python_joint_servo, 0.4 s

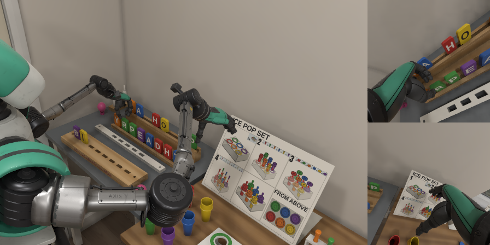R joints 78 27 -68 87 42 -75 60, 621 -52 310, 13 11 -99, 99 -4 12, 96, tips 15 -12 123, 21 106 124, 4 106 125, -13 107 122, -28 104 102. L joints 24 35 9 72 32 -65 -5, 545 517 104, -1 -1 -100, -97 -24 1, 25, tips 15 -27 124, 23 -66 125, 6 -67 125, -10 -40 66, -22 -39 59. Torso joints 346. Base. Camera -9 -835 993, 46 70 -54, 84 -53 2
right.servo_j([1.359, 0.473, -1.184, 1.511, 0.736, -1.311, 1.043])
right.gripper.move(0.096)
right.move_thumb(0.015, -0.012, 0.123)
right.move_index(0.021, 0.106, 0.124)
right.move_middle(0.004, 0.106, 0.125)
right.move_ring(-0.013, 0.107, 0.122)
right.move_little(-0.028, 0.104, 0.102)
left.servo_j([0.418, 0.613, 0.165, 1.256, 0.553, -1.135, -0.084])
left.gripper.move(0.025)
left.move_thumb(0.015, -0.027, 0.124)
left.move_index(0.023, -0.066, 0.125)
left.move_middle(0.006, -0.067, 0.125)
left.move_ring(-0.010, -0.040, 0.066)
left.move_little(-0.022, -0.039, 0.059)
torso.move(0.346)
base.move(0.000, 0.000, 0.000)

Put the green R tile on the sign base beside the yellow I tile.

right.servo_j([1.359, 0.472, -1.184, 1.510, 0.736, -1.311, 1.043])
left.servo_j([0.419, 0.608, 0.161, 1.240, 0.551, -1.119, -0.090])
left.gripper.move(0.024)
left.move_thumb(0.015, -0.026, 0.124)
left.move_ring(-0.010, -0.040, 0.065)
left.move_little(-0.021, -0.039, 0.059)
